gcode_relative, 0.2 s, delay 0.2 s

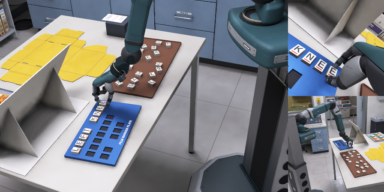R 614 -136 27, 10 16 -98, 87 -50 0, 12, tips 15 28 124, 16 65 126, 7 44 63. Base. Camera 689 1049 937, -16 -78 -61, -97 23 -5

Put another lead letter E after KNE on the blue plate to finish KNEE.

G91 G1 X0.0 Y0.0 Z0.0 A0.0 B0.0 C0.0 S12.4
M100 (thumb) -1.0 -11.3 2.6
M100 (index) -1.4 11.0 3.0
